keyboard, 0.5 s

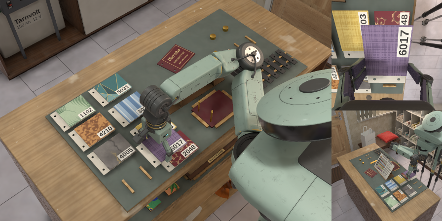R -39 1104 678, -1 100 0, 66 1 -75, 99. Base. Camera 1198, -1 80 60, 100 1 0

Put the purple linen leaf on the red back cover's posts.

> d82 r9 w85 x9
